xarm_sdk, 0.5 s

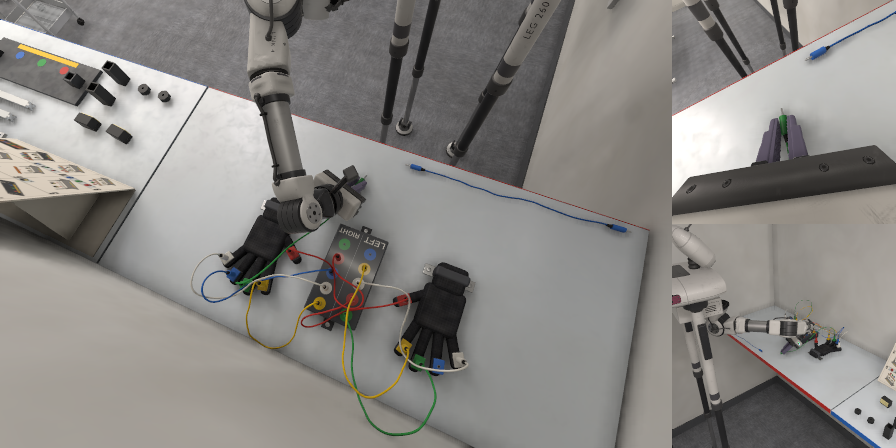R 609 -30 866, -74 14 -66, 19 98 -1, 11. Base. Camera 873 119 1534, -21 -21 -95, -50 86 -7
arm.set_servo_cartesian([608.8, -29.6, 866.0, -179.1, -48.6, 168.2])
arm.set_gripper_position(82)
base.move(0.0, 0.0, 0.0)

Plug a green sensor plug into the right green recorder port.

arm.set_servo_cartesian([622.4, -23.8, 946.2, -179.2, -31.5, 167.8])
arm.set_gripper_position(0)
